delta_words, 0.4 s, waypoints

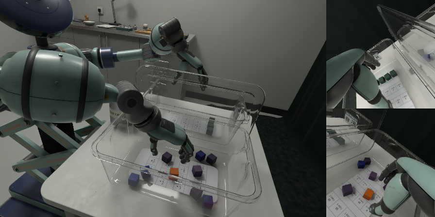R 48 358 372, 1 99 14, 100 -1 4, 59, tips 15 11 125, 21 85 126, 4 86 125, -12 87 122. L 127 267 662, 0 100 0, -96 0 27, 96, tips 15 12 123, 21 -106 124, 4 -106 125, -13 -107 122. Camera 1216, 5 50 86, 100 -9 0

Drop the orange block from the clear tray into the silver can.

R right 24 down 31 away 3 tipaway 1 ccw 1 tipright 1 open 4t500496500i500501500m500500500r500500500 L right 0
